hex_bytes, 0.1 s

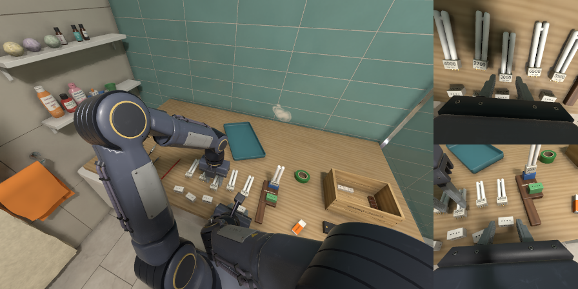R 79 581 280, 34 68 65, 88 0 -47, 46. L -10 584 406, -1 100 -3, 94 0 -34, 44. Camera 630, 0 68 73, 100 0 0

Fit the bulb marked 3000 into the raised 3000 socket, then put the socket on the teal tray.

7D680186280080080095380680886180080080099D
